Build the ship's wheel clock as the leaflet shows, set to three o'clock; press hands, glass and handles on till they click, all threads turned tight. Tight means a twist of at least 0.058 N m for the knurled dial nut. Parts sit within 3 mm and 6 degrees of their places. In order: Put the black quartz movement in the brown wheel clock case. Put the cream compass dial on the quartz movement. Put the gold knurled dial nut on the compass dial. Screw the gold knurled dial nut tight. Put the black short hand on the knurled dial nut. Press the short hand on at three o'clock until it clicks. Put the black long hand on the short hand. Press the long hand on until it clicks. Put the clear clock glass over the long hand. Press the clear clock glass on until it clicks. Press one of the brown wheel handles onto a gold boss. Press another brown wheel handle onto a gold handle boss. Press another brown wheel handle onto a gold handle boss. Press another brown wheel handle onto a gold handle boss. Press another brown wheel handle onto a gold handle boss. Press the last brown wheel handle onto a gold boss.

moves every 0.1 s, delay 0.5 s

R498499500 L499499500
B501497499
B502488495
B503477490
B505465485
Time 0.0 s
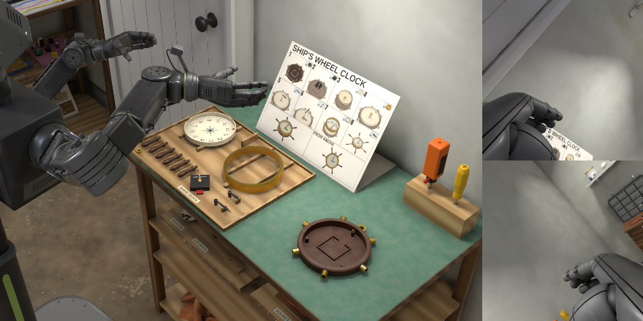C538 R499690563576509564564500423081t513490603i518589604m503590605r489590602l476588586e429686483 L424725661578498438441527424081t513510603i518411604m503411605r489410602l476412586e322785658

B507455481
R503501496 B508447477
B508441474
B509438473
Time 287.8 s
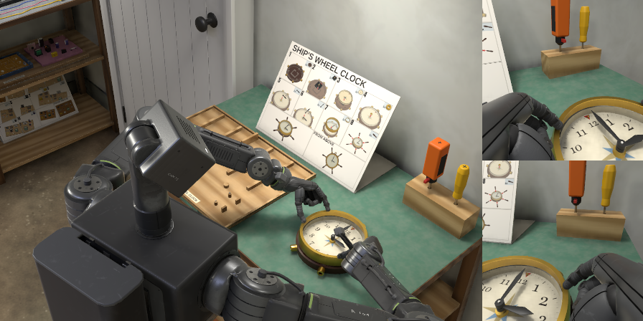C538 R564796534466577554584500554046t514499605i513580605m505537562r492534555l482533550e575744427 L543796566536576446416501446045t514500604i513422606m505463563r492467556l482467550e439735575

R498481499t502500501i501499501 L498481499t504501501i501498500
R499488499 L499488499
hold
hold
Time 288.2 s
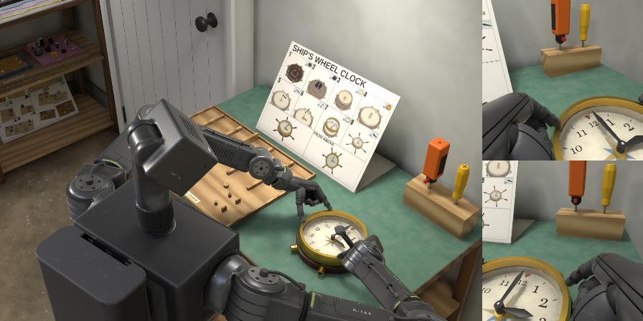C538 R564796535466577554585500553055t511494603i511586604m505537562r492534555l482533550e575744427 L543795567534576445416500446053t510505604i511416605m505463563r492467556l482467550e439734575

R499499500 Lt501500500
hold
hold
hold
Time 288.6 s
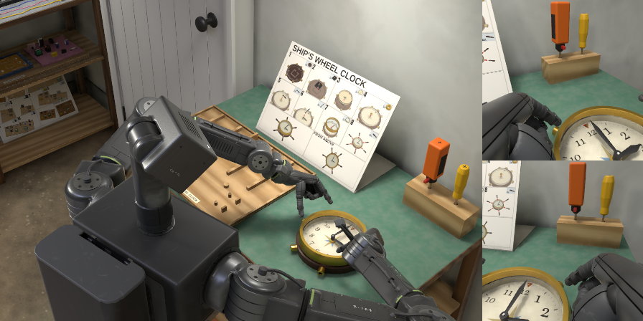C538 R564790534466577554585500553056t511493604i512586605m505537562r492534555l482533550e575739426 L543790566535576446416500446055t510507604i513415605m505463563r492467556l482467550e439728576

hold
R498500501 L497500500
hold
hold
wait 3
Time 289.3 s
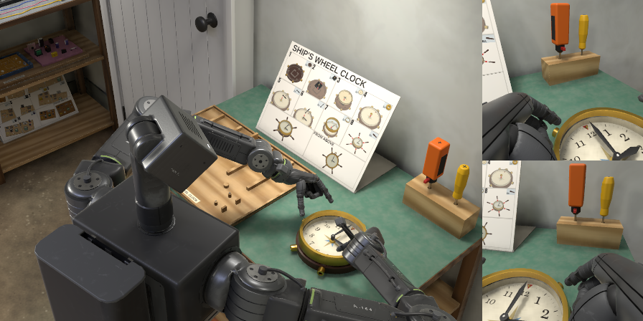C538 R564789534466577554585500553056t512493604i512586605m505537562r492534555l482533550e576739426 L543789566535576446416500446056t513507604i513415605m505463563r492467556l482467550e439728576

Ri501500500m500500504
Rt500498500i504502500m499503519
Rt500497499i506503499m499523536
Ri506504499m500544537
Rm501547522
Rt501499500
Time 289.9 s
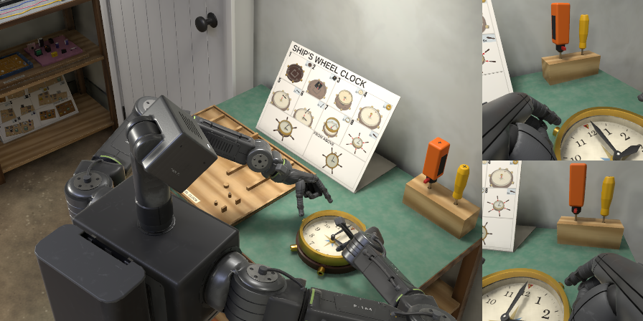C538 R564789535466577554585500553056t512493604i512586605m505537562r492534555l482533550e576739426 L543789567535576446416500446056t513507604i513415605m505463563r492467556l482467550e438728576

Rm501515500
hold
R498499500t500504501i500498500m500496500 L498499500t500496500i500503500
R498499501500499499500i500495500m500495500 L495499501503498503500t500490500i500509500
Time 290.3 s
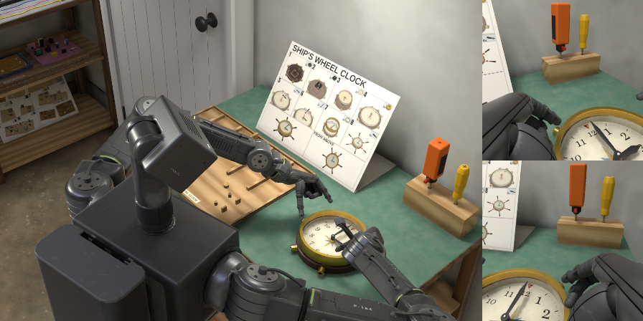C538 R564789535466577554585500553074t512490603i519586605m504566603r492534555l482533550e576739426 L543789567535576446416500446056t513507604i513415605m505463563r492467556l482467550e438728576

R497499502499498499500t499505501i501496500m500495500 L490500504505495506500t500487500i500512500e509469497
R497500503498496498500t499507500i501500499m500495500 L481500508507491509500t500488500i500512500e509453495
R496500505498495497500i501502498m500495500 L473500512508487510500t500487500i500513500e496466499
R495500506497493496500t500505500i500503498m500495500 L466500516509484509500t500487500i500512500e478487505
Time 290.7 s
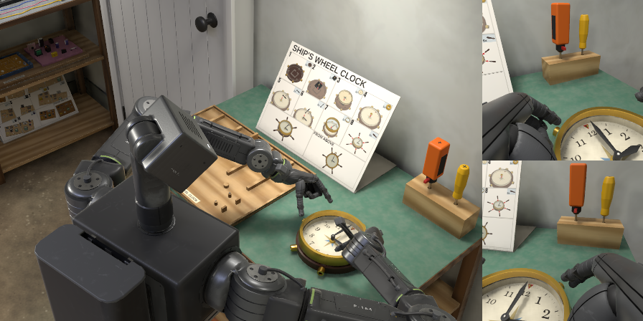C538 R564789535466577554585500553081t513490603i519587605m505589605r492534555l482533550e576739426 L543789567535576446416500446055t513507604i513415605m505463563r492467556l482467550e438728576

R494500508497492495500t500505500i500507498m500495500 L461501519509481509500t500489500i500512500
R493500509496492495500t500506500m500495500 L459500522510478507500t500492500i500505500
R493500509496492494500m500495500 L458500523510477507500t500498500i500504500
R494500509496491495500t500505500m500495500 L457500524510477506500t500498500
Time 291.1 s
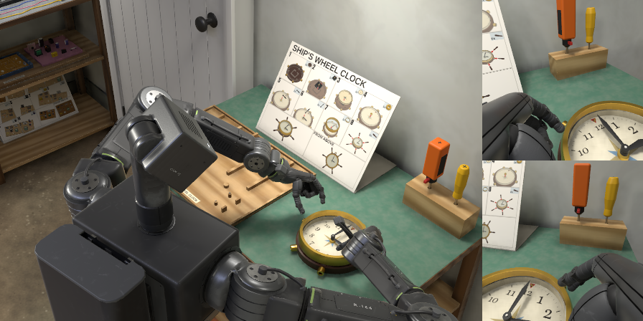C538 R563790535465578552583500556070t512497605i520580607m505582605r492534555l482533550e576739427 L540790568533581451419498441034t513493604i513429605m505463563r492467556l482467550e440721575

R494500508496491494500t500505500m500495500 L456500524510477505500t500497499i500506499m500500499e471505503
R494500509495491495500t500505500m500495500 L455502524509477504500t500498500i499501500m500501500e473503502
R494500508495491495500t500504500m500495500 L454502523509477503500t500495499i500505499m500500499
R494500509496491495500t500504500m500495500 L454502524508476502500t501490498i501509498m500500498r500500498l500500498
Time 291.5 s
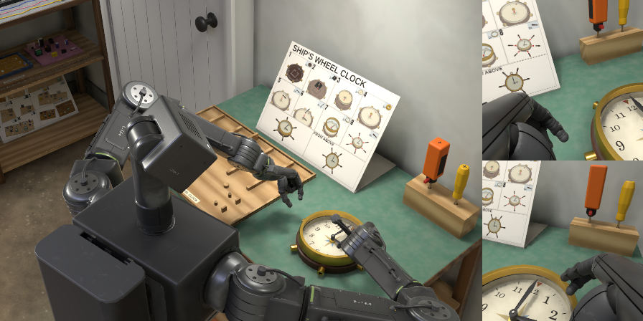C538 R562790538465581547578498562065t512504604i520588605m505575605r492534555l482533550e576739430 L528791575533588466433497426016t513480605i513441605m505463563r492467556l482467550e431718577

R494501508496491494500t500504500m500495500 L453503524507476502500t500501500i500499500m500499500r499500500l501500500
R493501509496492494500m500495500 L454504524506476501500m500500501
R493500509496492494500t500503500m500495500 L454504524505477500500l500500501e473507499
R494500509496492495500t500503500m500495500e501493513 L454504524504477498500e474506497
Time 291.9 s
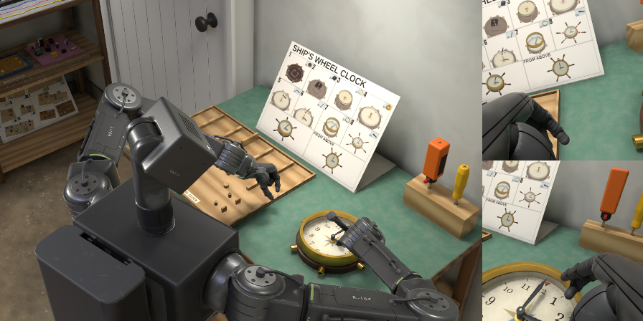C538 R560790540466585540572496570056t512509604i520588605m505569605r492534555l482533550e577738434 L515791583534593484453502412012t513478604i513444605m505464562r492467556l482467550e421720578

R494500508496491495500m500495500e500492517 L453503524502477497500e473505496
R494501508496491495500t500503500m500495500 L453504524501476496500e472507496
R494500509495491495500m500495500 L454503524500476496500e473506496
R493500509495491495500t500503500m500495500 L454504524499476495500e473506494
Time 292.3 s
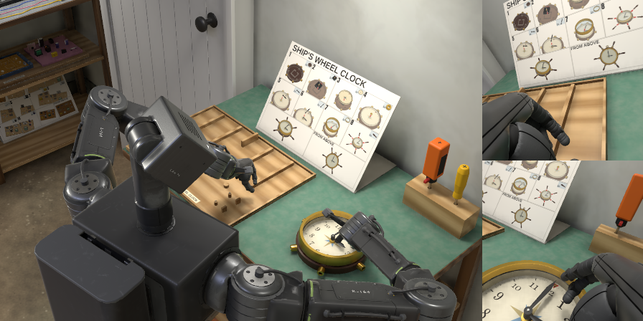C538 R558791543468589532565496576049t512513604i520588605m505563605r492534555l482533550e577736439 L501792591535594500476509403010t513477604i513445605m505463562r491467555l482467550e412722578

R493501509495491494500t500503500m500495500 L454503524498476495500e474505493
R493500508496491494500t500503500m500495500 L455504524497476494500e474504493
R494500508496491494500t500503500m500495500 L455504524496476494500e475503492
R494501508496492495500t500503500m500495500 L456506524496477493500
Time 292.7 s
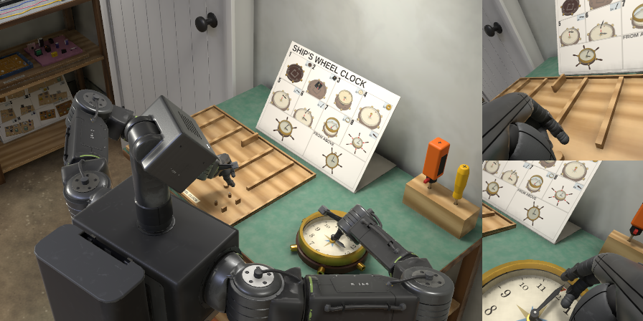C538 R557791546470592525557496582043t512516604i520588605m505557605r492534555l482533550e577734444 L486793599538592511501511401012t513478604i513444605m505463562r491467555l482467550e403724577

R494500508496492495500t500503500m500495500 L457508523495477493500
R494501508496492495500t500503500m500495500 L459511522496477495500
R494501508496491495500t500503500m500495500 L461512521497477497500
R495501507497492496500t500503500 L467512517499480499500
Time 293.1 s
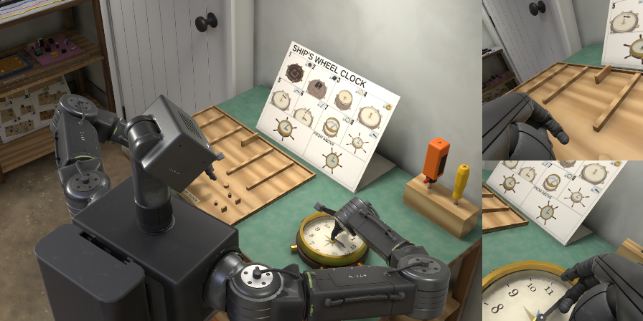C538 R555792548473595518548497588037t513520604i520588605m505551605r492534555l482533550e577732449 L472794607539590519527508404012t513478604i513444605m505463562r491467555l482467550e394726575

R496500505497494497500t500503500 L475510513500485500500
Rt500503500 L484506508500490500500
Rt500503500 L491503504
R499499500500499499500t500503500
